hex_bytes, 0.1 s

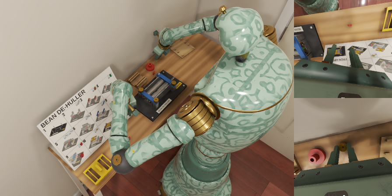R 72 1266 1137, -20 96 17, 65 0 76, 24. L -101 1150 661, 0 100 0, -87 0 -49, 40. Base. Camera 1286, 0 83 55, 100 0 0

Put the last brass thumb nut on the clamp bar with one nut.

80B7F57877F37E16BAD267ED792812802801639A3C800800800
